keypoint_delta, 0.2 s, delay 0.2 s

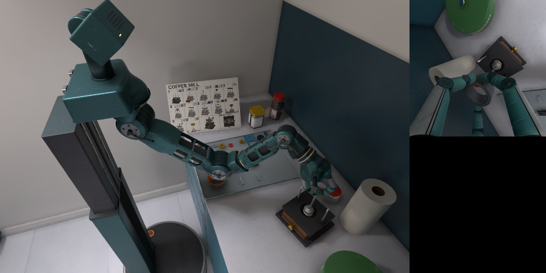R 374 719 485, 42 90 -13, -60 38 70, 44, tips 0 -13 152, 12 7 153, -56 32 154. Base. Camera 991, -3 68 73, 100 4 0

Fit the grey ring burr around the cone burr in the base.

R501510503489506509507495488t500502499i495498498m513492500 B500500500
